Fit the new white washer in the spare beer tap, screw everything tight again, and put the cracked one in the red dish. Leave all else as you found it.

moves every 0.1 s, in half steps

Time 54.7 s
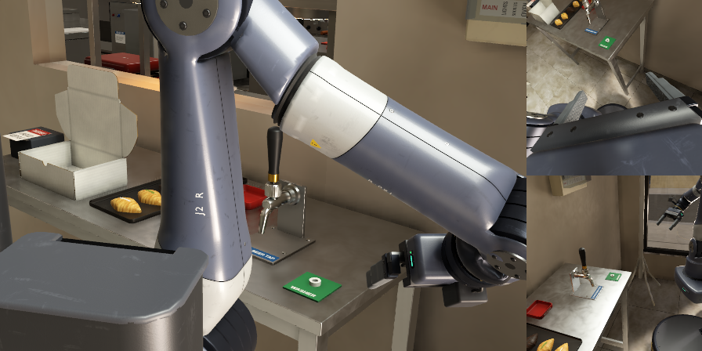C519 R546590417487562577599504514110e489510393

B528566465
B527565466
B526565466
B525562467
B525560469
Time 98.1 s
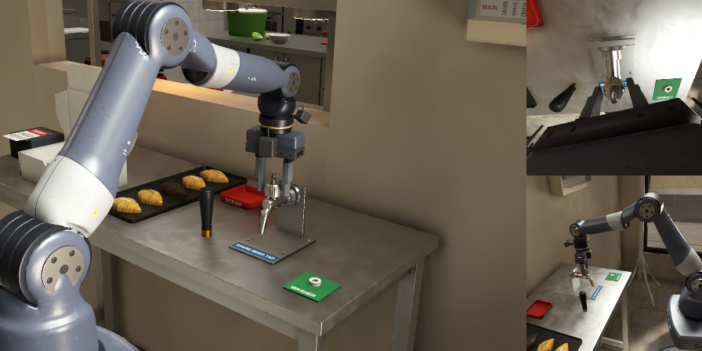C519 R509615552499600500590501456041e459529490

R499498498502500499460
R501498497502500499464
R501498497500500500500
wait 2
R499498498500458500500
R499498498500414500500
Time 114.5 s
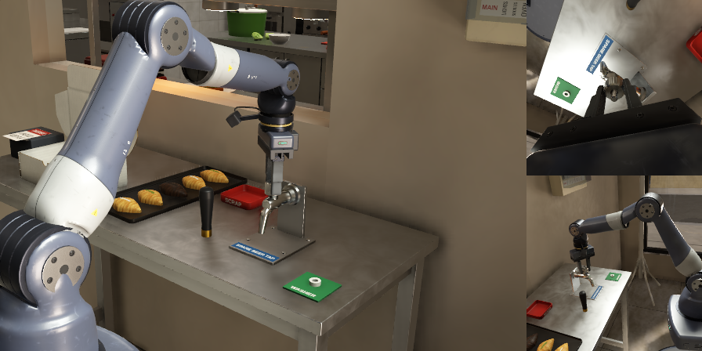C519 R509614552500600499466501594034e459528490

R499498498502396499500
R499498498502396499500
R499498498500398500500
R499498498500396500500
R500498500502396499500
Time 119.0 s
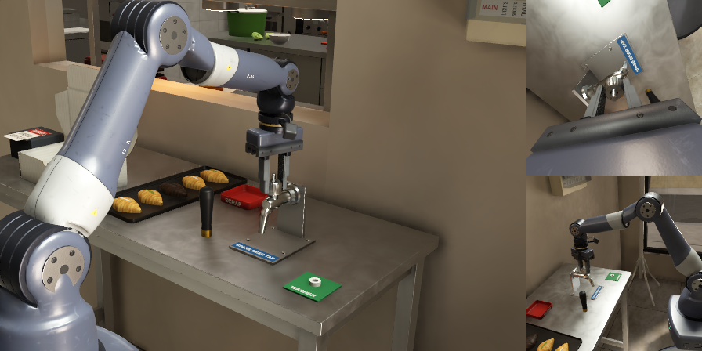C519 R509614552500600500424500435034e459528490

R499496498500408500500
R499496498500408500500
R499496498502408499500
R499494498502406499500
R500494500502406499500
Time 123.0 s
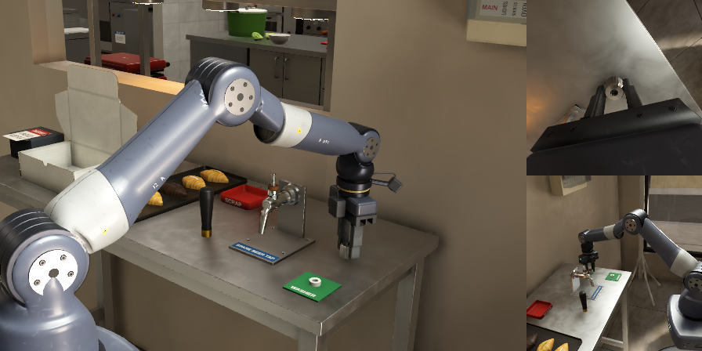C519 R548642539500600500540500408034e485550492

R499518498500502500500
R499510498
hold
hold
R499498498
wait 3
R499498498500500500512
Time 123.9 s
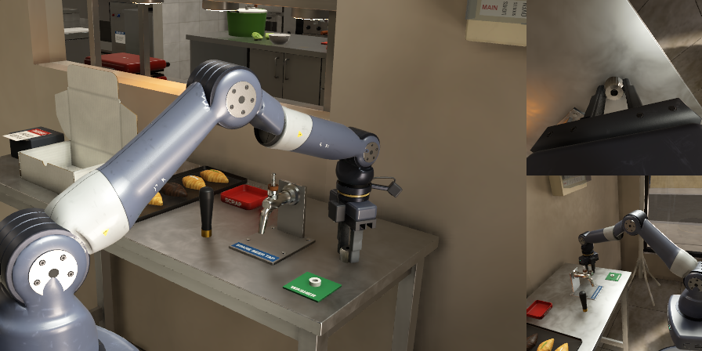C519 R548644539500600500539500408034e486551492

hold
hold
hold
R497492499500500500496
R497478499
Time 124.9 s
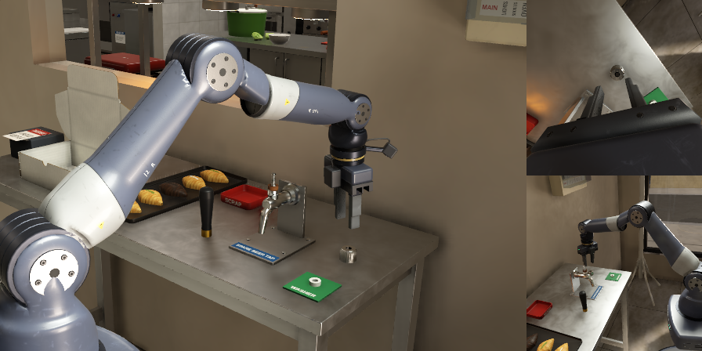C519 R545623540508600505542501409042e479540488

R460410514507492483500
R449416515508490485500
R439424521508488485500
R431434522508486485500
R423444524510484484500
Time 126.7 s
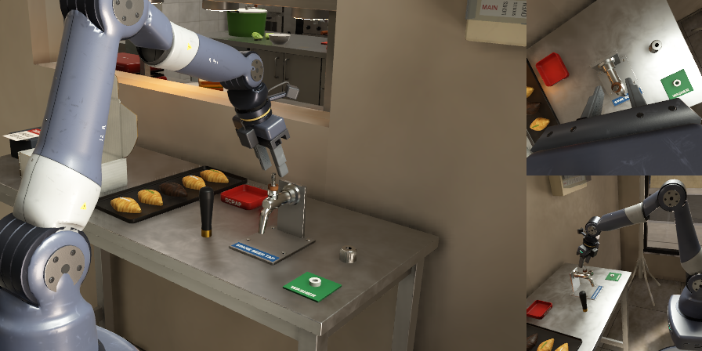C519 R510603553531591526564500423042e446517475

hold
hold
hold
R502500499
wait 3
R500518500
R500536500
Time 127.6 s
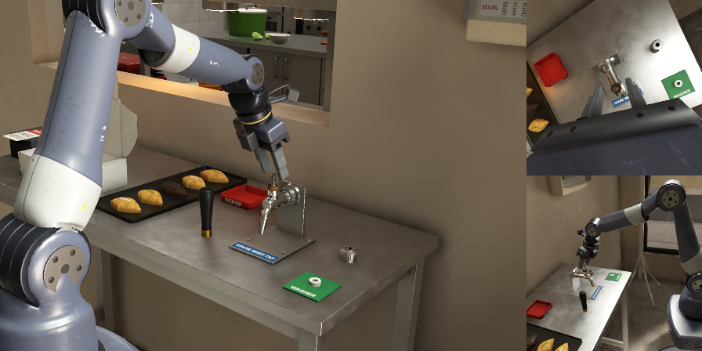C519 R510606553531591526564500423042e446517476

R500538500
R499528498
R501516497
hold
hold
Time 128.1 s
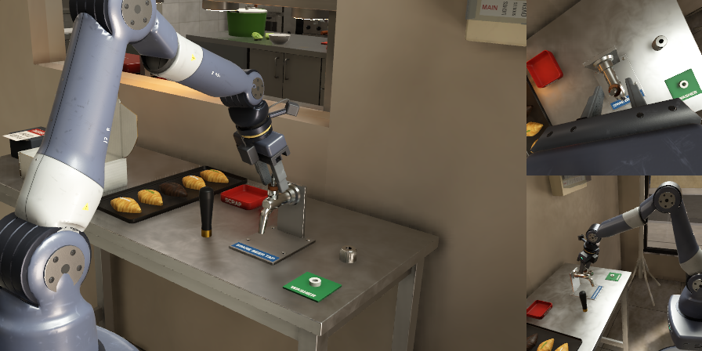C519 R510612553531591526564500423042e448518478

R499498498500500500472
hold
hold
hold
hold
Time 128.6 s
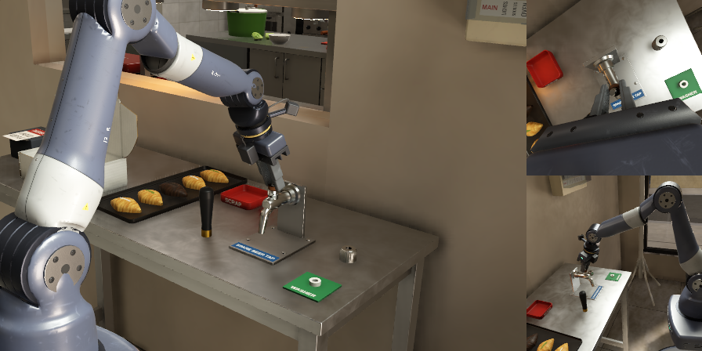C519 R510612553531591526564500423021e448518478

hold
R499500498502500499492
hold
hold
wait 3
R500482500
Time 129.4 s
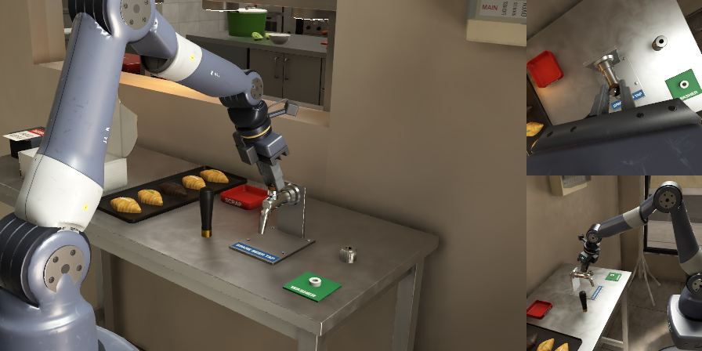C519 R510611553531591526564500423021e448518478

R500466500
R499454498
R500452500500498500500
R496456513500496500500
R491464534500494500500
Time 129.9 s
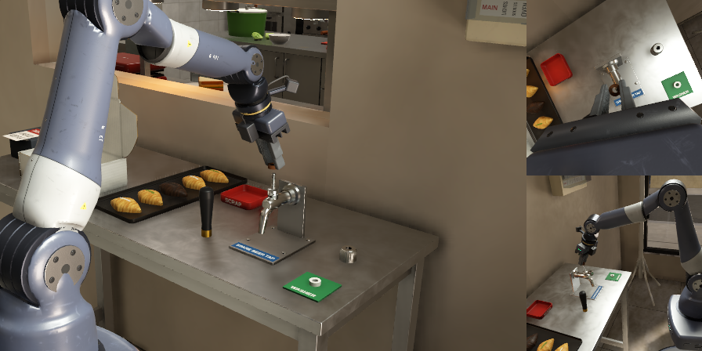C519 R509600555531591527566500425021e445517475

R485480562502490499500
R479496585504486498500
R476510598504486498500
R473520600503486496500
R474530597503486496500
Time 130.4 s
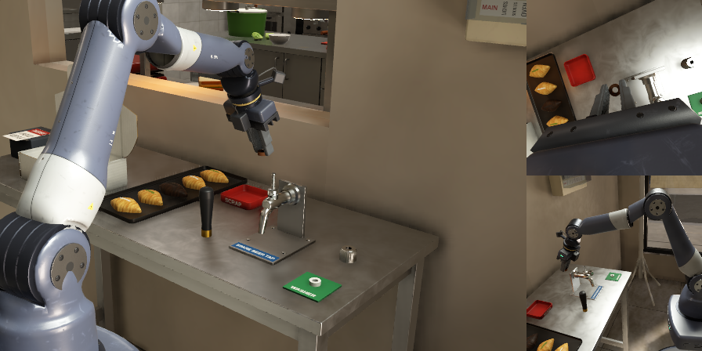C519 R503601580529590532575499433021e448523488

R475534596505488497500
R476540593505488497500
R475546592504488498500
R477552586504490498500
R479558581505492497500
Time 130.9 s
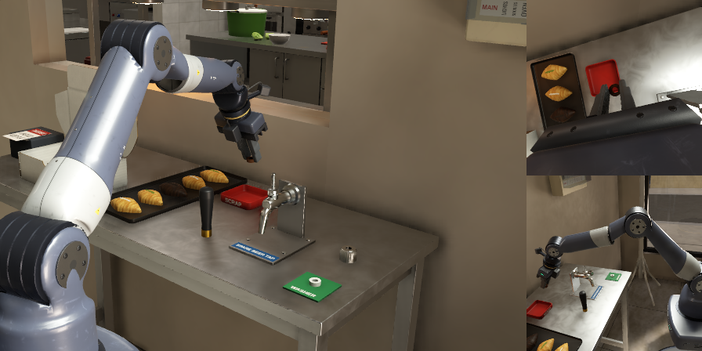C519 R497614606527589537581500441021e450538507

R482564570505492497500
R487568557504494498500
R491566539504496498500
R493558522
R497544508
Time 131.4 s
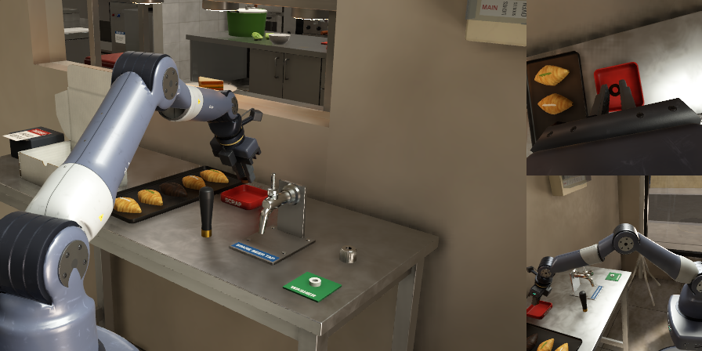C519 R494632618527587541583500445021e451552519

R500530500
R501514497
hold
hold
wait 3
R501496497
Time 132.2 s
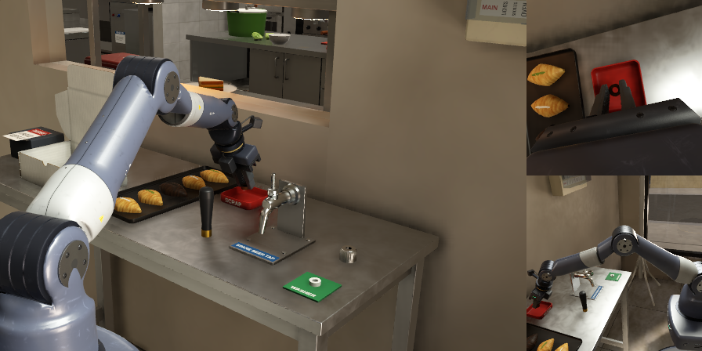C519 R494635618527587541583500445021e451554520

hold
hold
hold
R501502497
R501506497
R499508498
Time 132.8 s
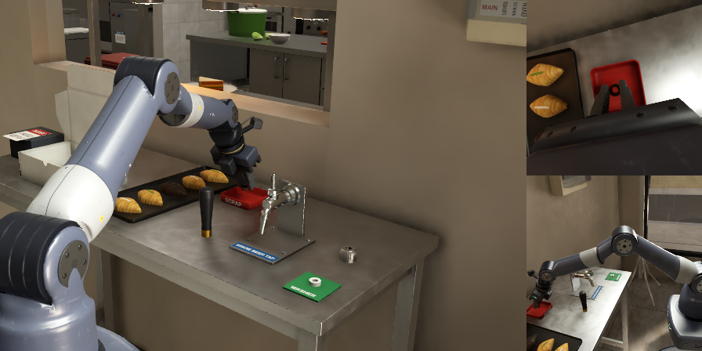C519 R494636618527587541583500445021e451554520

R499508498
R499508498
R501508497
R501508497
R501508497
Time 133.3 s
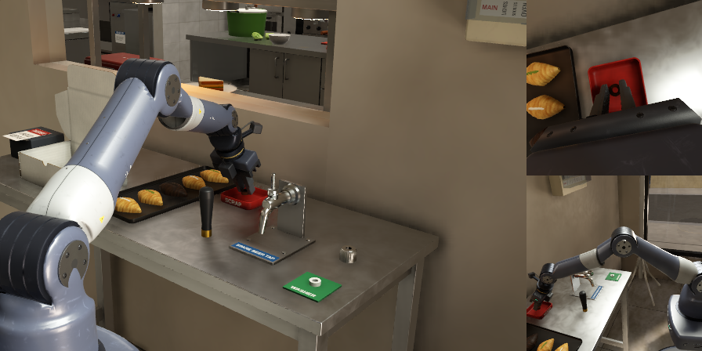C519 R494639618527587541583500445021e451555521

R501508497
R501508497
R499508498
R499510498
R499510498
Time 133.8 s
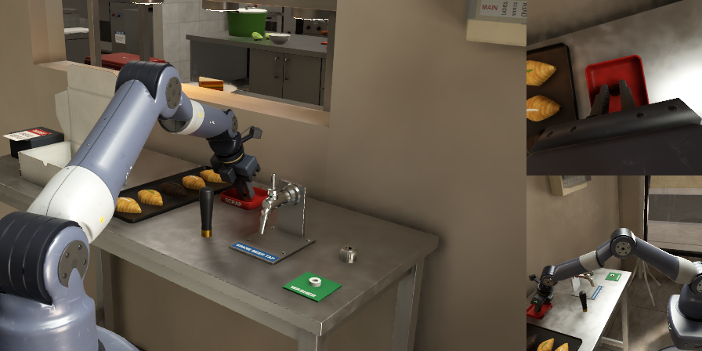C519 R494642618527587541583500445021e451557521

R501508497
R501508497
R501508497
R501498497
hold
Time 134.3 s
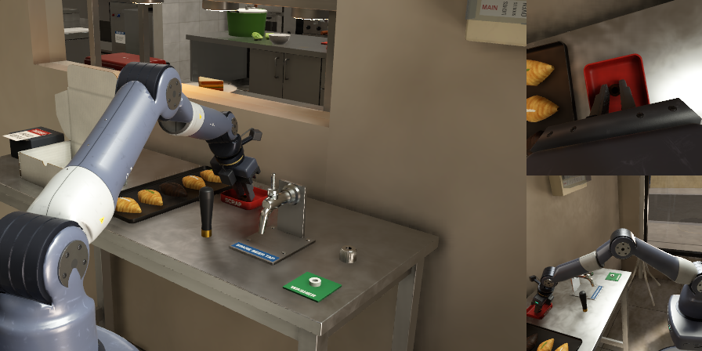C519 R494643618527587541583500445021e452557521

hold
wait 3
R499498498502500499513
hold
hold
hold
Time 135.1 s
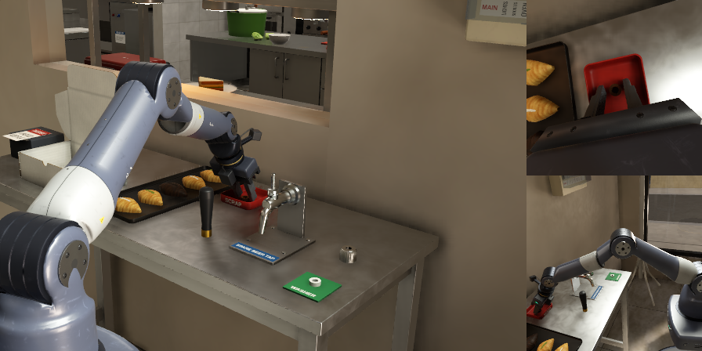C519 R494643618528587541583500445034e451557521

R501488497501500502507
R501470497
R503446496500500500500
R503422492498500501500
R506404481498502501500
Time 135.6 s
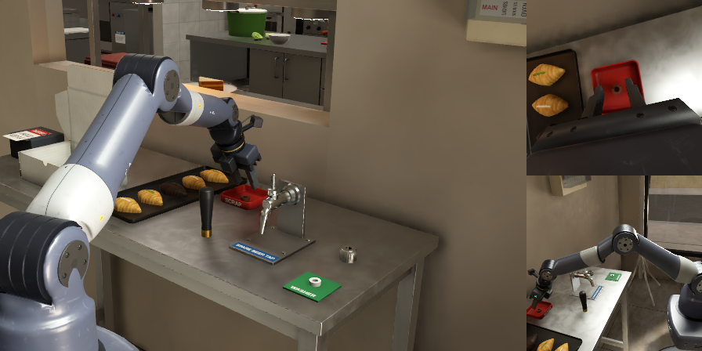C519 R495632617527587541583500445041e451552519

R510400468498504501500
R515406451498504501500
R523414436498506501500
R527424423498510501500
R529436413498510501500
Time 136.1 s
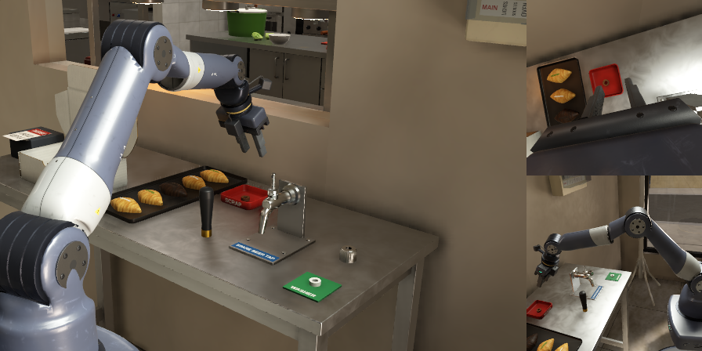C519 R499608603529588538580500440041e450536505

R533448406498512501500
R533460404497514504500
R533470399497514504500
R535478394498514501500
R536486396498516501500
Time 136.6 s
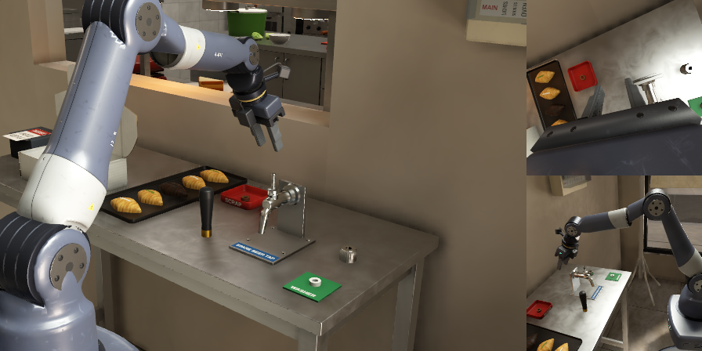C519 R508598576531589534572501431041e448523487

R538494395498518501500
R537502393498518501500
R535508394498518501500
R536516396496520502500
R537524397496520502500
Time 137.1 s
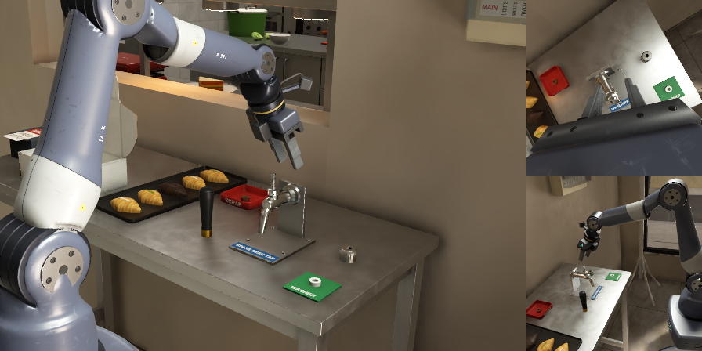C519 R518599547535590527559501419041e447516472

R535532398498520501500
R533542402498520501500
R531550407498520501500
R530560415498520501500
R526570424499518503500
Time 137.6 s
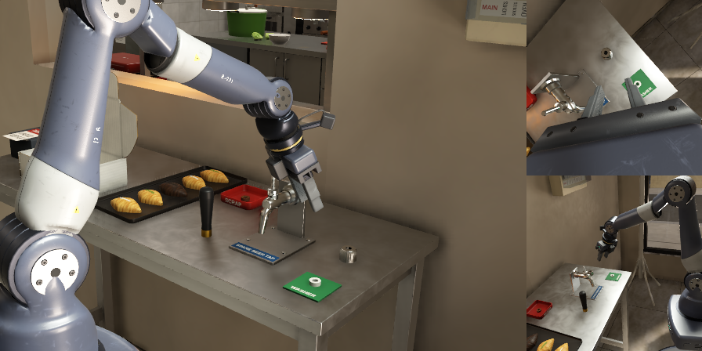C519 R527612521538590519543501410041e448515465

R521580437499514503500
R515580454498510501500
R509572473498506501500
R504558487498504501500
R501542493
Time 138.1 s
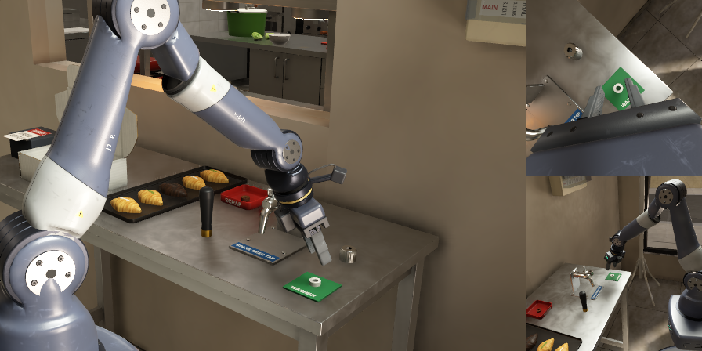C519 R530632511538591514535500406041e458519469

R499526498
hold
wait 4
R499500498
hold
hold
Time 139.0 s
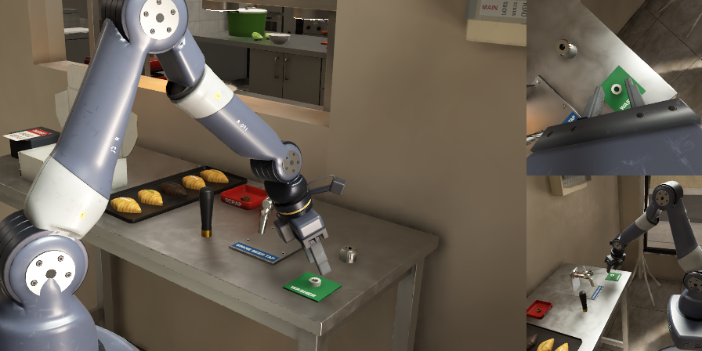C519 R530635510538591514535500406041e460520470

hold
hold
R500500500
R498500501
R498500501
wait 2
R497516499
R495532498
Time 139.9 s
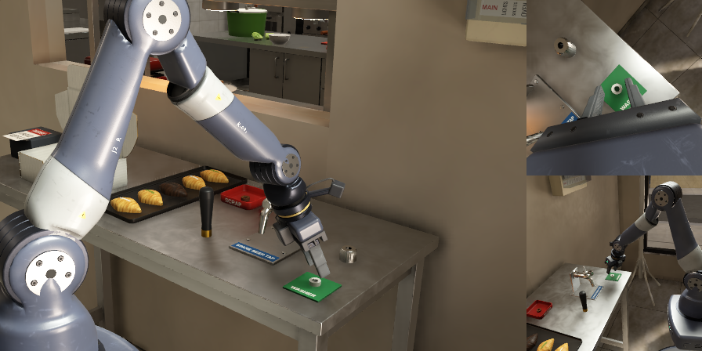C519 R530638511538591514535500406041e461521471

R495534498
R497526499
R500514500
R500504500
hold
R499498498500500500475
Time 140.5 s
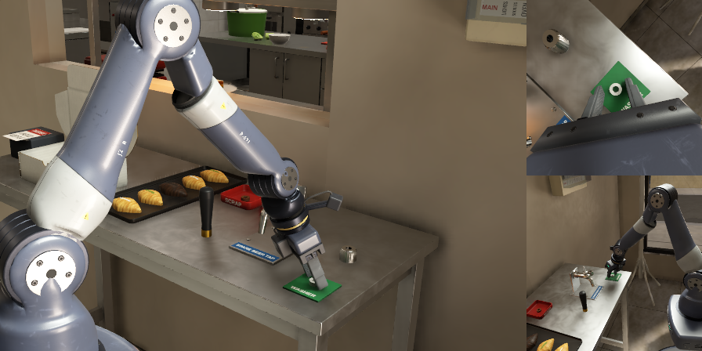C519 R529643511538591514535500406041e464523473

hold
hold
hold
R500500500
hold
R500500500500500500494
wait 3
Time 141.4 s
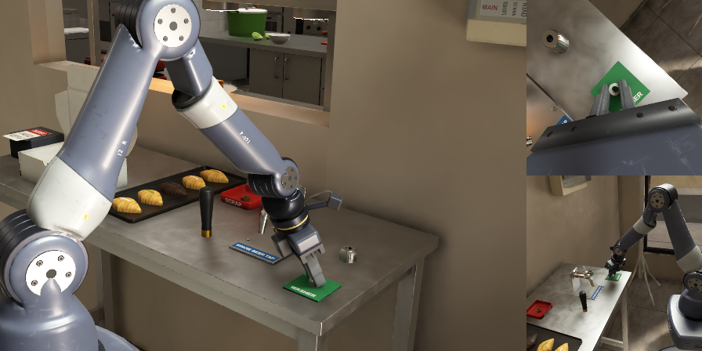C519 R529643511538591514535500406021e464523473

hold
R500480500
R497458504
R490434516500496500500
R483420532500490500500
R476414549500488500500
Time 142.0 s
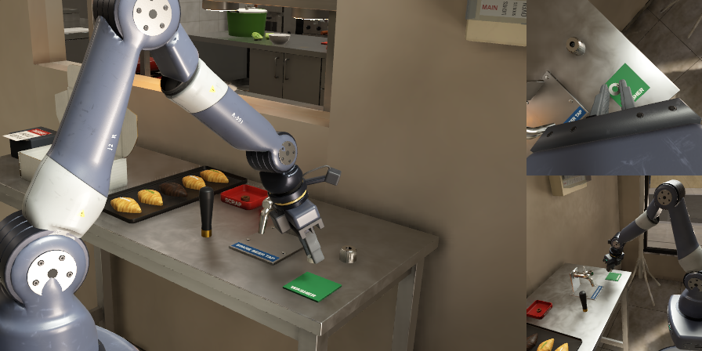C519 R528630515538591515538500407021e456518469

R472414559500486500500
R467418567500482500500
R464424570502482499500
R463430576501482502500
R462434578501482502500
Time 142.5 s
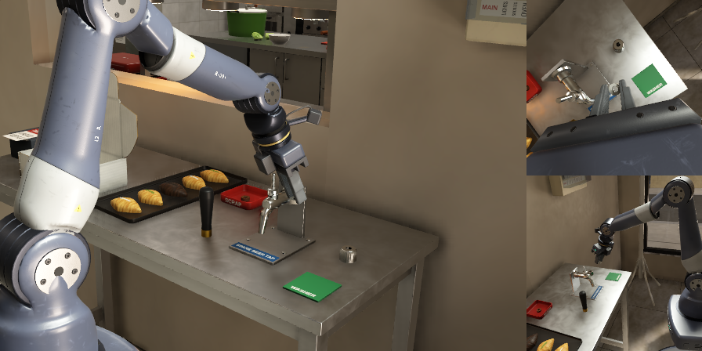C519 R519608533535591521551500414021e446515468

R462444578500482500500
R465456572500482500500
R470476563501484502500
R476496549503490501500
R485512528502494499500
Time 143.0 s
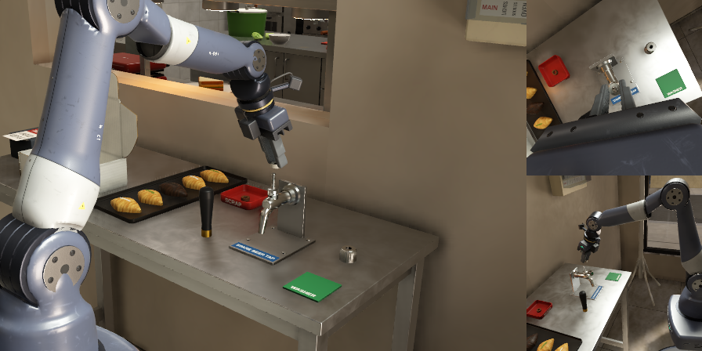C519 R510599552531591526563500423021e445516473

R494520510
R500514500
hold
hold
hold
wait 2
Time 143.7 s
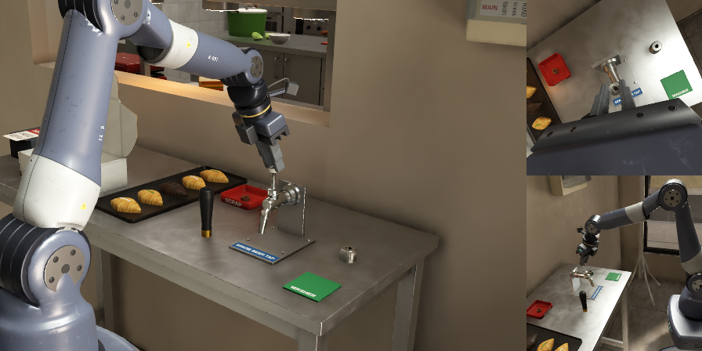C519 R509602553531591526564500423021e445516474

R501502497
hold
R501506497
R499508498
R499510498
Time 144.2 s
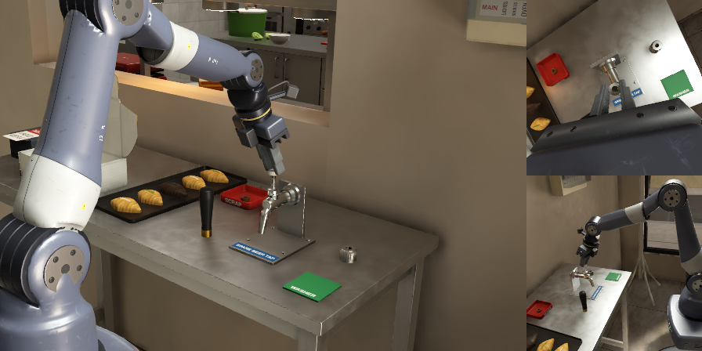C519 R509603553531591527564500423021e445517475

R499510498
R501510497
R501510497
R499510498
R500510500
